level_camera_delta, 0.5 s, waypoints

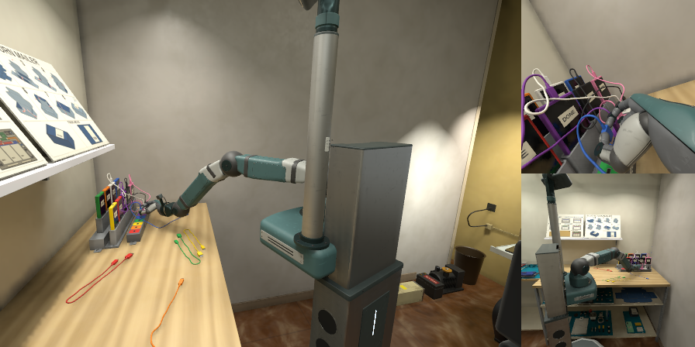R -562 436 1142, -93 33 -18, -22 -9 97, 3, tips 20 34 106, 21 60 107, 7 45 63. Base. Camera 501, 1 20 98, 100 -3 0

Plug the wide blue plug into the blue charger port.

R500502500498501499497t503514493i500486492m500500500 B500500500
